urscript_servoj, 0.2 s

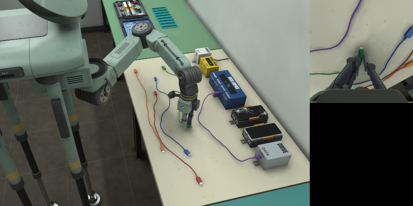R joints -49 102 82 127 -104 -89 -36, 585 -106 31, 0 0 -100, -69 -72 0, 11. Torso joints 578. Base. Camera 225 -994 972, 18 73 -66, 97 -24 0
servoj([-0.8537, 1.7797, 1.4359, 2.2249, -1.8165, -1.5480, -0.6223])
rq_move(232)
set_torso([0.578])
set_base([0.000, 0.000, 0.0000])

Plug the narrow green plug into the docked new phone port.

servoj([-0.8273, 1.8264, 1.3804, 2.1682, -1.8872, -1.5787, -0.6958])
rq_move(255)
set_torso([0.577])
set_base([0.000, 0.000, 0.0001])
